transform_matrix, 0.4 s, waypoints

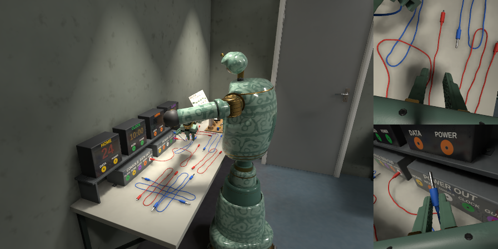R 518 -40 130, 63 63 -45, 71 -71 -1, 12. L 370 36 138, 0 -38 -93, -100 1 0, 26. Base. Camera -156 1330 753, 37 -86 -34, -92 -39 -2
right matrix: 0.325 0.707 0.628 0.518 0.312 -0.707 0.635 -0.040 0.893 -0.010 -0.450 0.130; gripper: 0.012
left matrix: -0.005 -1.000 -0.002 0.370 -0.927 0.006 -0.376 0.036 0.376 0.000 -0.927 0.138; gripper: 0.026
base: 0.000 0.000 0.000

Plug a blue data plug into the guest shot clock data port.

right matrix: 0.563 0.490 0.665 0.526 0.313 -0.872 0.377 -0.081 0.764 -0.004 -0.645 0.161; gripper: 0.000
left matrix: -0.005 -1.000 -0.002 0.370 -0.927 0.005 -0.376 0.031 0.376 0.000 -0.927 0.136
